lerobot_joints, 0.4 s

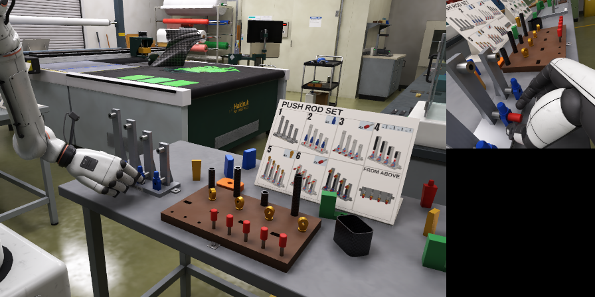R joints -46 44 111 125 -74 56, 605 215 17, 77 -1 -64, 0 -100 1, 17, tips 21 39 177, 22 92 178, 10 63 94, -14 59 83, -31 57 75. Torso joints 575. Base. Camera -53 -539 462, 79 51 -33, 55 -83 2
{"j1.pos": -46.3, "j2.pos": 44.4, "j3.pos": 111.2, "j4.pos": 125.0, "j5.pos": -74.2, "j6.pos": 56.2, "grip.pos": 13, "thumb_x.pos": 21.4, "thumb_y.pos": 38.6, "thumb_z.pos": 176.7, "index_x.pos": 21.9, "index_y.pos": 91.9, "index_z.pos": 178.3, "middle_x.pos": 9.5, "middle_y.pos": 62.5, "middle_z.pos": 93.9, "ring_x.pos": -14.1, "ring_y.pos": 58.8, "ring_z.pos": 83.2, "little_x.pos": -31.0, "little_y.pos": 57.3, "little_z.pos": 75.0, "t1.pos": 574.5, "forward.pos": 0.0, "left.pos": 0.0, "turn_left.pos": 0.0}

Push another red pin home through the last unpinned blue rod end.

{"j1.pos": -47.7, "j2.pos": 35.1, "j3.pos": 119.7, "j4.pos": 128.0, "j5.pos": -74.1, "j6.pos": 51.6, "grip.pos": 19, "thumb_x.pos": 21.5, "thumb_y.pos": 32.8, "thumb_z.pos": 176.7, "index_x.pos": 21.1, "index_y.pos": 98.7, "index_z.pos": 178.3, "middle_x.pos": 8.8, "middle_y.pos": 62.1, "middle_z.pos": 102.6, "ring_x.pos": -14.0, "ring_y.pos": 57.7, "ring_z.pos": 92.5, "little_x.pos": -29.8, "little_y.pos": 56.0, "little_z.pos": 81.7, "t1.pos": 574.6, "forward.pos": -0.1, "left.pos": -0.2, "turn_left.pos": 0.0}
